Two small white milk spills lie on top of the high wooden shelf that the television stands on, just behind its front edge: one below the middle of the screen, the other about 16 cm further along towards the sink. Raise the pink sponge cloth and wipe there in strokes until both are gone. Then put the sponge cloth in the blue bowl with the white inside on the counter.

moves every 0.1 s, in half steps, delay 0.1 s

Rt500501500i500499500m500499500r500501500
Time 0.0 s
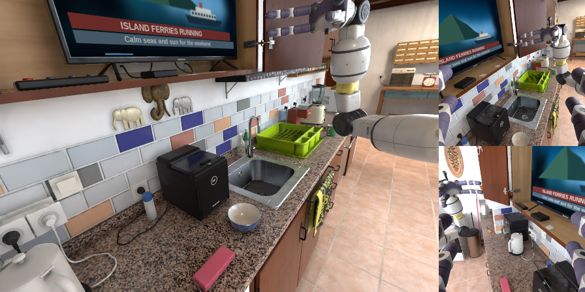C522 R563464441415507448448502585202t529383735i529616735m471616735r471384735e655574491 L498464315519507598597514480202t529617735i529383734m471383734r471617734e457572217

R492514493503500496500t500512500i500488500m500488500r500512500
R481538482506498493500
R467562471509498491500t500510500i500489500m500489500r500511500
R459580464512498488500t500506499i500490499m500490499r500510499
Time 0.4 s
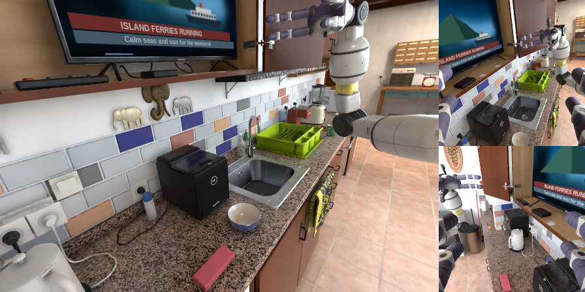C522 R560469438416511447447502585185t529395735i529605735m471605735r471395735e655574491 L498464315519507598597514480202t529617735i529383734m471383734r471617734e457572217

R457586460513496485500t500505500i500489500m500489500r500511500
R457588460513496485500t500506500i500489500m500489500r500511500
R455586461513496485500t500507500i500488500m500489500r500511500
R455588459513496485500t500508500i500489500m500489500r500511500
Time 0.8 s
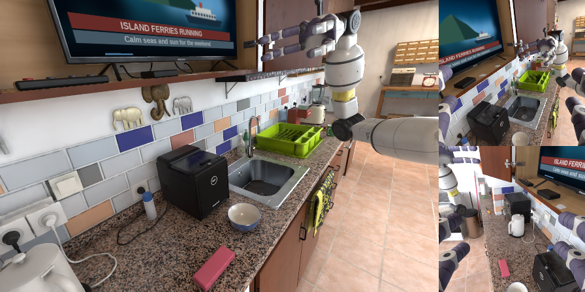C522 R551489430418524447446499584165t529402735i529592735m471592735r471408735e654579490 L498464315519507598597514480202t529617735i529383734m471383734r471617734e457572217

R455586459513496485500t500508500i500489500m500489500r500511500e477516493
R457586460513496485500t500509500i500489500m500489500r500511500
R456586463513496485500t500509500i500488500m500488500r500512500
R458584462513496485500t500509500i500488500m500489500r500511500
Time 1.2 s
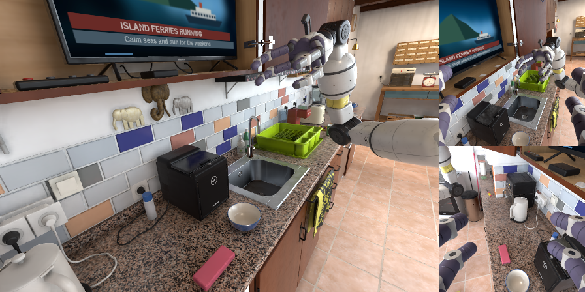C522 R541509421423538448443497582140t529413735i529578735m471579735r471421735e650583489 L498464315519507598597514480202t529617735i529383734m471383734r471617734e457572217

R457584460513496485500t500509500i500488500m500488500r500512500
R455586459513496485500t500510500i500490500m500490500r500510500
R455588459513496485500t500510500i500495500m500495500r500505500
R455586461513496485500t500510500i500497500m500496500r500504500
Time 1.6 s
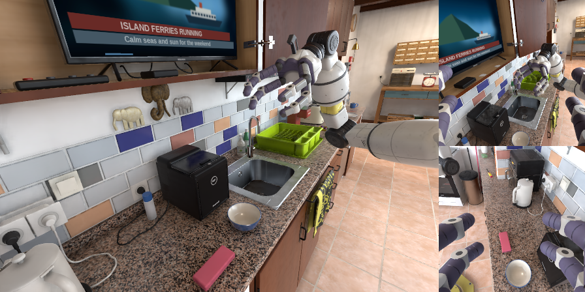C522 R531529412430551450440495580114t529425735i529565735m471565735r471435735e645586487 L498464315519507598597514480202t529617735i529383734m471383734r471617734e457572217

R455586461513496485500t500510500
R455586459513496485500t500502500i500493500m500493500r500507500
R455588459513496485500t500509499i500482498m500482498r500518498e454514482
R455586459511496486500t500504499i500494499m500494499r500505499e450514477
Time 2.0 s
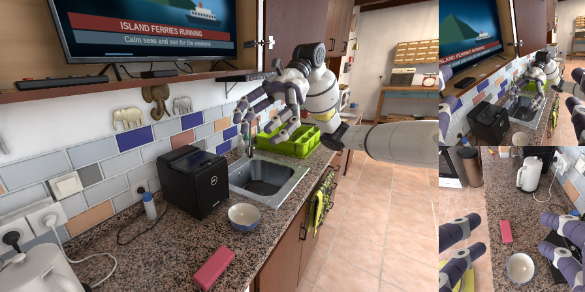C522 R522549403438563453437494577101t529434735i529561735m471561735r471439735e637588484 L498464315519507598597514480202t529617735i529383734m471383734r471617734e457572217

R455588459511496486500t500502500i500505500m500505500r500495500
R455588459513496485500i500511501r500489501
R455586459513496485500
R453584460514496487500
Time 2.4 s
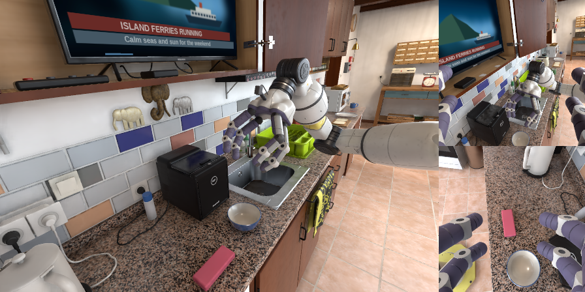C522 R512569394447573457433495574098t529437734i529561734m471561734r471439734e626591479 L498464315519507598597514480202t529617735i529383734m471383734r471617734e457572217

R453586460512496488500
R454588458511496486500
R455588459511496486500
R452588458512496488500e444516460
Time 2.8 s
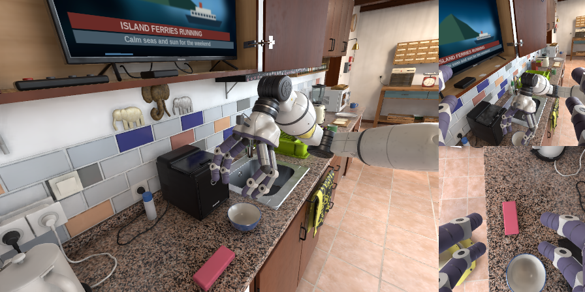C522 R502589386458582462429497571100t529437735i529562735m471562734r471438735e615593473 L498464315519507598597514480202t529617735i529383734m471383734r471617734e457572217

R453586460512496488500
R454590458512496488500
R453586460512496488500
R455584459512496488500
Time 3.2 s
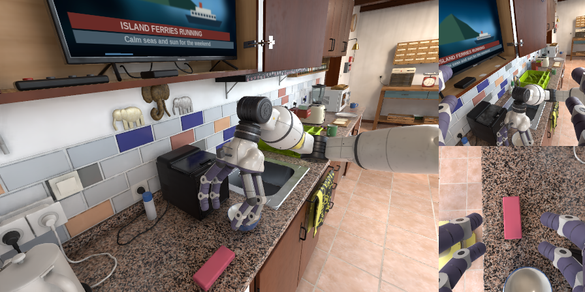C522 R493609377469589467426499567100t529437735i529562735m471562734r471438735e602595464 L498464315519507598597514480202t529617735i529383734m471383734r471617734e457572217

R460572466511496490500
R470554474508498494500
R482530484504500498500e481510478
R493512494
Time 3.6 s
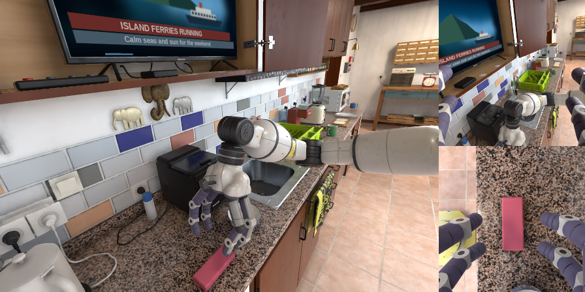C522 R486623370477593472424501565100t529437735i529562735m471562734r471438735e592596455 L498464315519507598597514480202t529617735i529383734m471383734r471617734e457572217

R498500501501502502500
hold
hold
hold
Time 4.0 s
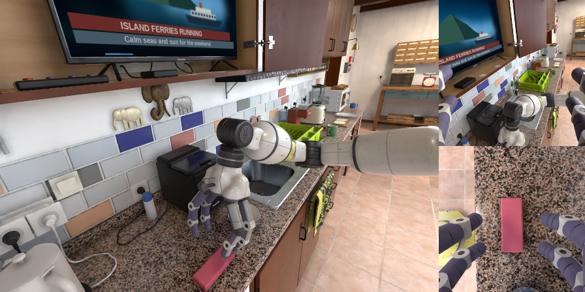C522 R485624370477593473424500565100t529437735i529562735m471562734r471438735e591597454 L498464315519507598597514480202t529617735i529383734m471383734r471617734e457572217

R496524497t500505500i500495500m500495500r500505500
R494548492
R490566489500498500500t500505500i500495500m500495500r500505500
R489568490t500501500i500499500m500499500r500501500
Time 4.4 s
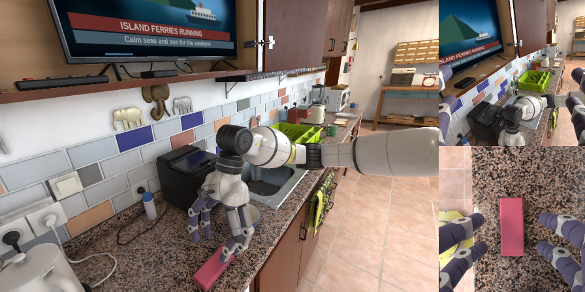C522 R484630369477593473424500565092t529441735i529559735m471558734r471441735e592599453 L498464315519507598597514480202t529617735i529383734m471383734r471617734e457572217

R490562489t500507499i500491499m500491499r500509499
R493556490t500503500i500497500m500497500r500503500
R495542494t500509499i500487498m500487498r500513498e509530491
R496530495t500499500i500502500m500502500r500498500e507524492
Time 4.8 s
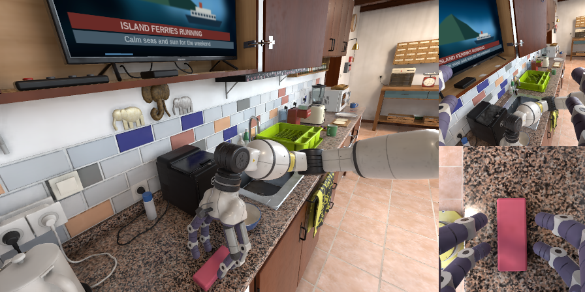C522 R482644367477594473424500565082t529446734i529553734m471553734r471447734e593605451 L498464315519507598597514480202t529617735i529383734m471383734r471617734e457572217

R499516498m500503501e503510496
R500506500i500506501r500494501
hold
Rm500503501r500498501
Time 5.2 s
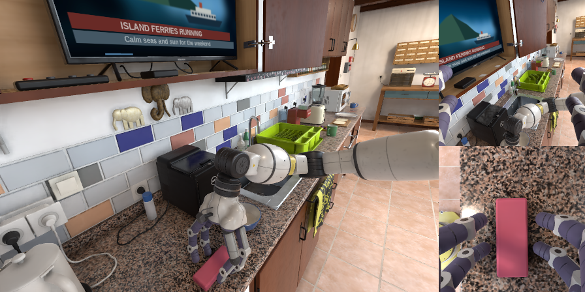C522 R482646366477593473424500565083t529445734i529554734m471553734r471447734e594608450 L498464315519507598597514480202t529617735i529383734m471383734r471617734e457572217

Rt500505500i500494500m500495500r500505500
Rt500511500i500488500m500488500r500511500
Rt500511500r500512500
Rt500511500i500488500m500488500r500512500
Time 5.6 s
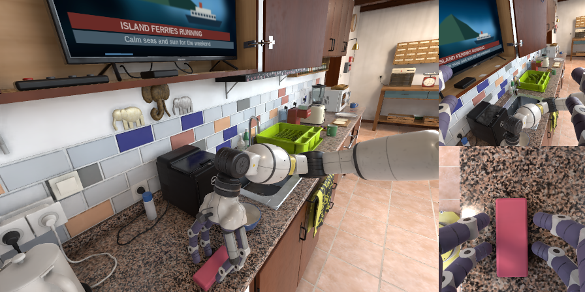C522 R482646366477594473424500565069t529453734i529547734m471547735r471452734e594608450 L498464315519507598597514480202t529617735i529383734m471383734r471617734e458572217

Rt500511500i500488500m500488500r500511500
Rt500511500i500489500m500489500r500511500
Rt500502500i500496499m500494499r500505499
Rt500506498i500489497m500485496r500514497
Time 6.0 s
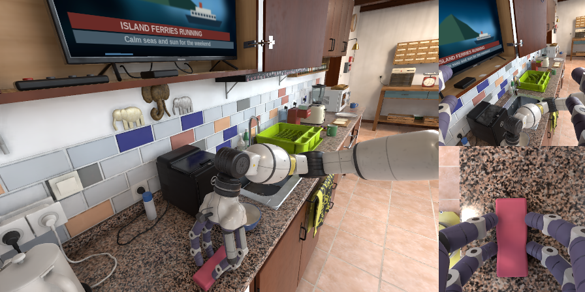C522 R482646366477594473424499565042t529466734i529534734m471538735r471462735e594608450 L498464315519507598597514480202t529617735i529383734m471383734r471617734e457572217

Rt500512496i500482494m500477493r500522494
Rt500514496i500481494m500477493r500523493
Ri500487496m500481494r500519494
Rt500492504i500513506m500506503r500495503
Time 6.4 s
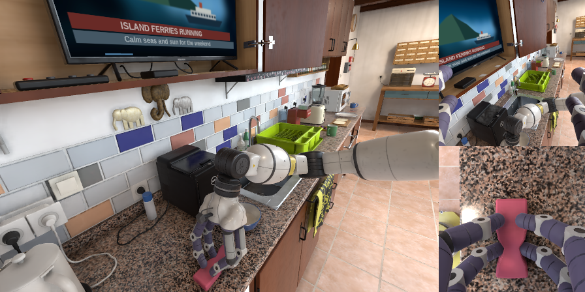C522 R482647366477593473424500565013t529478730i529516729m471525732r471474732e594608450 L498464315519507598597514480202t529617735i529383734m471383734r471617734e458572217

R500496500i500517507m500509504r500492504
R500478500i500515505m500510503r500492503
R500454500m500504501r500497501
R501428502
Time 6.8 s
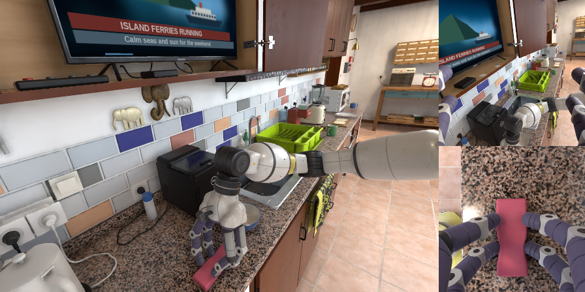C522 R482644366477593473424500565036t529469735i529531735m471536736r471465736e593607450 L498464315519507598597514480202t529617735i529383734m471383734r471617734e457572217

R502414504500502500500m500498500r500502500
R506406508499506498500m500496499r500503499
R511406515499510498500m500495499r500504499e485456507
R515400524499516498500m500494498r500505498e492456511
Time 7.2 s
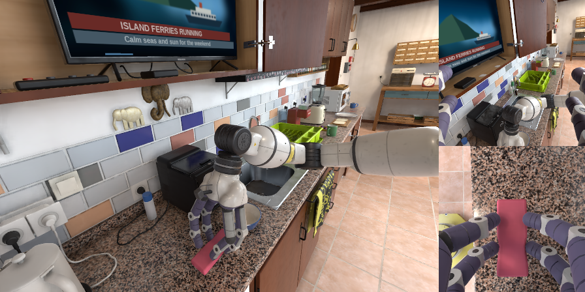C522 R483625368476593473426500567037t529468735i529531734m471537736r471463736e590598452 L498464315519507598597514480202t529617735i529383734m471383734r471617734e458572217

R520402528501522497500m500494498r500506498e501434526
R524398533501526497500m500493498r500507498e509412538
R526402537501526497500m500493498e518400544
R527402538499526498500m500493498r500507498e521396541
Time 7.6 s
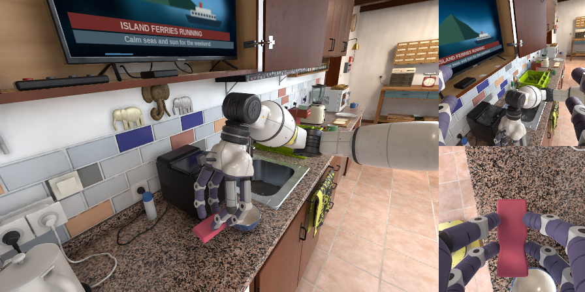C522 R487603374471593478439500579037t529468735i529531734m471535735r471466735e590584457 L498464315519507598597514480202t529617735i529383734m471383734r471617734e458572217

R527402538499526498500m500493498
R527402538499526498500
R524402537499526498500r500506498
R524402537501526497500
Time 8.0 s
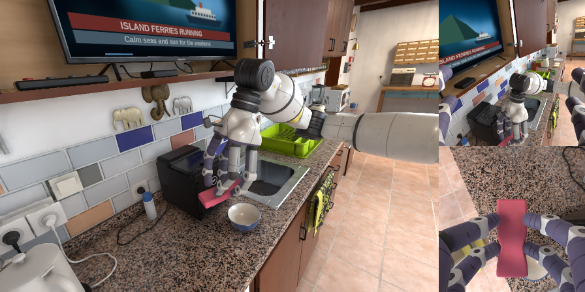C522 R493581383467593484457500590037t529468735i529531734m471533735r471467735e594566464 L498464315519507598597514480202t529617735i529383734m471383734r471617734e457572217

R527398538500528496500m500494499r500506499
R526400537501528497500r500506499
R524402537501528497500
R524404537501528497500
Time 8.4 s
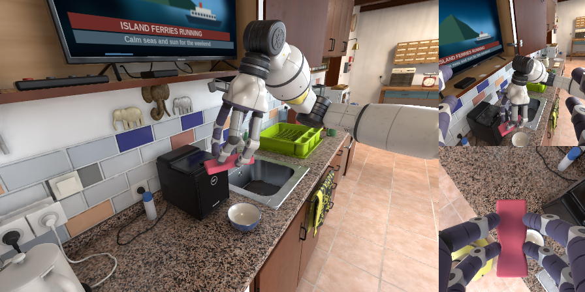C522 R499559391466593491476501597037t529468735i529531734m471532735r471468734e596551466 L498464315519507598597514480202t529617735i529383734m471383734r471617734e457572217

R524404537501526497500e515422500
R525406535502526499500e527404501
R523402536502528499500m500495498e524406495
R526402537502528499500
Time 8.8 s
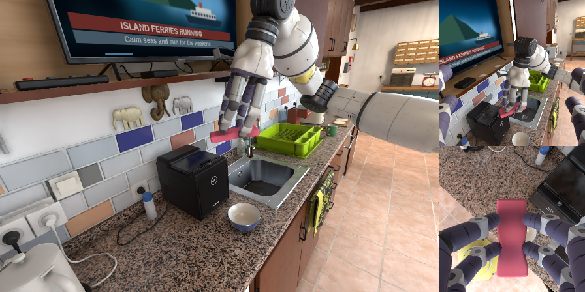C522 R504538400466594498497501600037t529468735i529531734m471532735r471468734e600534466 L498464315519507598597514480202t529617735i529383734m471383734r471617734e457572217

R524402537502528499500e518422487
R524402537502528499500e531408486
R526400537502526499500e546396485
R526400537503528501500e553392482
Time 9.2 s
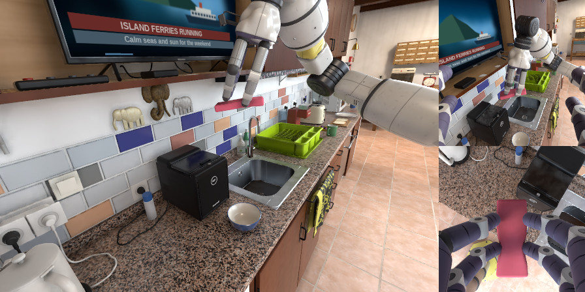C522 R510517408467594505518501598037t529468735i529531734m471531734r471468734e605515464 L498464315519507598597514480202t529617735i529383734m471383734r471617734e458572217

R524398537503528501500e557392476
R524402537501528502500m500496499e556396469
R523402540501528502500e557400462
R509408549503526501500e545410455
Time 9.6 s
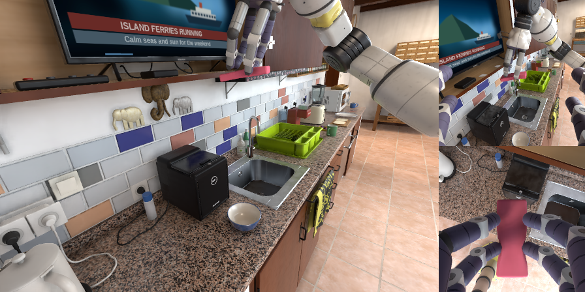C522 R515495417470595512538501592037t529468735i529531734m471531734r471468734e616492458 L498464315519507598597514480202t529617735i529383734m471383734r471617734e458572217

R492422554503522503500e528426452
R467446562504518503500e519438451
R448472564504512503500r500504499e510448451
R446488558m500496499e503460459
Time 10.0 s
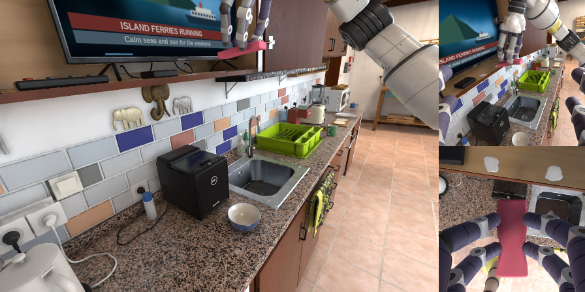C522 R512480429473595515552501585037t529468735i529531734m471531734r471468734e622474446 L498464315519507598597514480202t529617735i529383734m471383734r471617734e457572217

R452498544e501476473
R470504525m500497499e505490491
hold
R497504499504500505500
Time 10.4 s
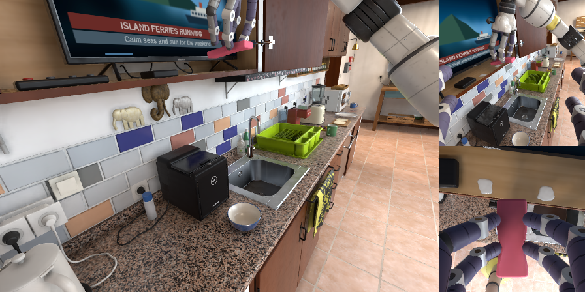C522 R504479438474595516553500585037t529468735i529531734m471532734r471468735e621468438 L498464315519507598597514480202t529617735i529383734m471383734r471617734e458572217

hold
hold
R498502501
hold
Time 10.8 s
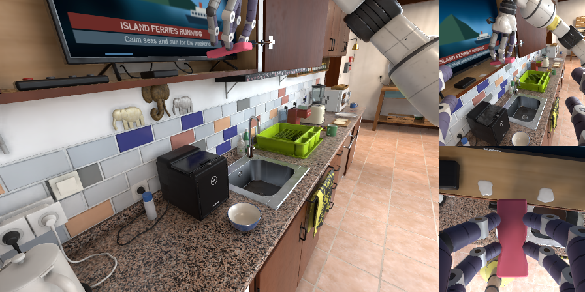C522 R504479437472594518553500585037t529468735i529531734m471532734r471468735e622468439 L498464315519507598597514480202t529617735i529383734m471383734r471617734e458572217

R496502502m500495499
hold
hold
hold
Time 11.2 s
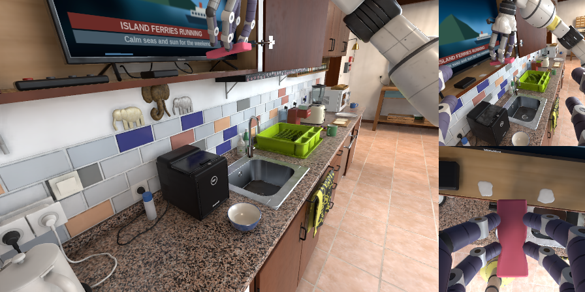C522 R503479438472594518553500585037t529468735i529531734m471532735r471468735e622468439 L498464315519507598597514480202t529617735i529383734m471383734r471617734e458572217

hold
R489510510500498500500m500495499e501498497
R478522519499496498500e501498493
R469532528499492498500e489508501
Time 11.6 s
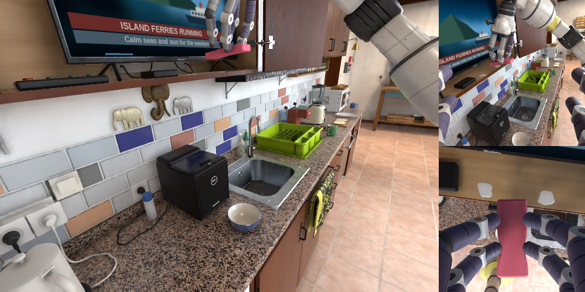C522 R502481439472594518552500585037t529468735i529531734m471532735r471468735e622468439 L498464315519507598597514480202t529617735i529383734m471383734r471617734e457572217

R466534531499492498500e483518506
R463536530497492499500
R462536522500492500500
R461530502501492502500
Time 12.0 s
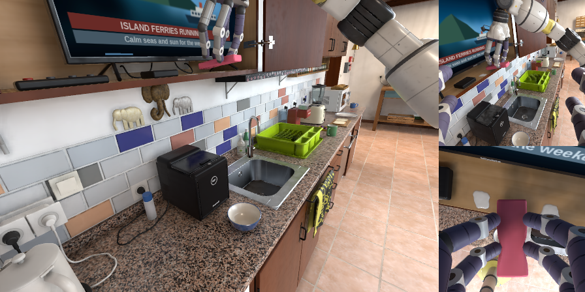C522 R494488445473595514547500588037t529468735i529531734m471532735r471468735e617471439 L498464315519507598597514480202t529617735i529383734m471383734r471617734e457572217

R463520482501494502500m500494499r500504499
R461510463503494501500
R457506456503494501500
R456504452503492501500
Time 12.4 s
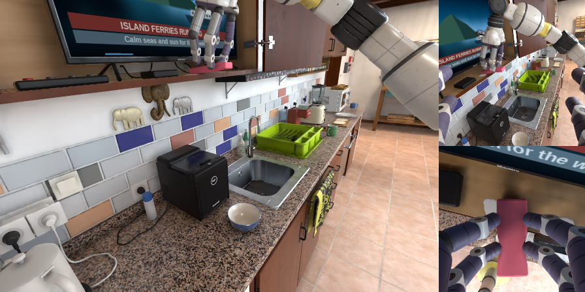C522 R486492441472595512542500591037t529468735i529531734m471532735r471468735e610474436 L498464315519507598597514480202t529617735i529383734m471383734r471617734e457572217

R459502455501494502500
R465500459501494502500m500495498
R475500470
R498504496
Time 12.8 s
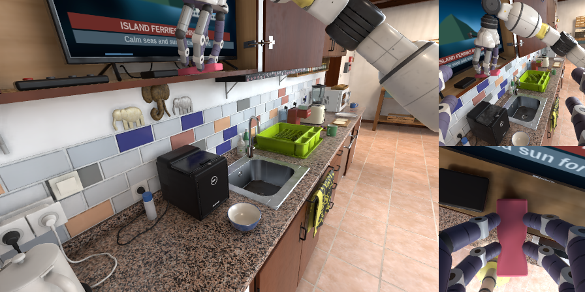C522 R478493431472595512537500593037t529468735i529531734m471531735r471468735e602475428 L498464315519507598597514480202t529617735i529383734m471383734r471617734e457572217

R521504526501504502500r500504499
R544502552498506501500m500496499
R555500561496508502500
R557498566498510501500m500497499
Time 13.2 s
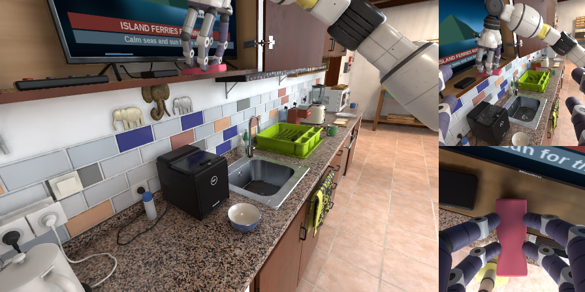C522 R483494438472595513541499591038t529468735i529531734m471531734r471468735e606475432 L498464315519507598597514480202t529617735i529383734m471383734r471617734e457572217

R558496568497510499500e555498543
R557494566497508499500
R557494566499510498500
R555498565499510498500
